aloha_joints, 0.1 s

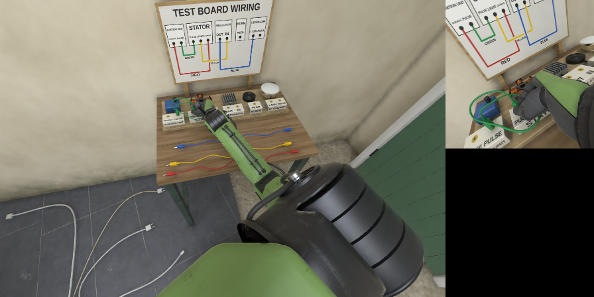R joints 15 22 91 -46 92, 655 -327 63, 74 35 -57, 42 -91 -2, 0, tips 16 39 124, 17 59 125, 7 45 63, -10 44 55. Torso joints 637. Base. Camera 105 -46 613, 46 -37 -81, -63 -78 0
[0.260, 0.378, 1.581, -0.811, 1.609, 0.00, 0.016, 0.039, 0.124, 0.017, 0.059, 0.125, 0.007, 0.045, 0.063, -0.010, 0.044, 0.055, 0.637, 0.000, 0.000, 0.000]

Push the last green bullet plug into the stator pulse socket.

[0.267, 0.375, 1.562, -0.814, 1.604, 0.00, 0.018, 0.066, 0.111, 0.021, 0.030, 0.112, 0.006, 0.045, 0.064, -0.010, 0.044, 0.055, 0.636, 0.000, 0.000, 0.001]
